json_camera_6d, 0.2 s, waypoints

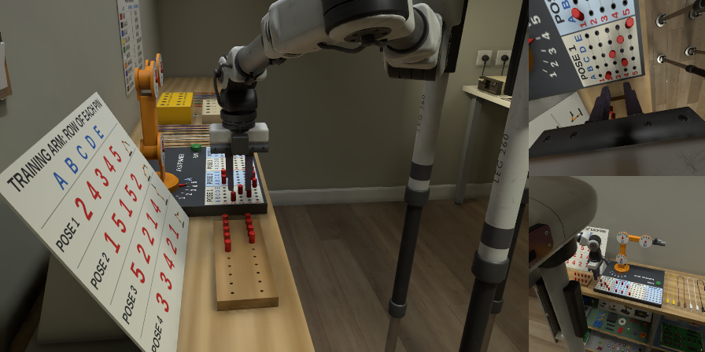R -51 15 916, -1 92 38, 99 -3 11, 24. Camera 430, 1 -93 -37
{"arm": {"position": [-0.051, 0.015, 0.916], "rotation": [-0.109, -0.384, 0.917, 0.994, -0.032, 0.105], "gripper": 0.024}}

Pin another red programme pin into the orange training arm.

{"arm": {"position": [-0.056, 0.036, 0.865], "rotation": [-0.111, -0.380, 0.918, 0.994, -0.034, 0.106], "gripper": 0.024}}
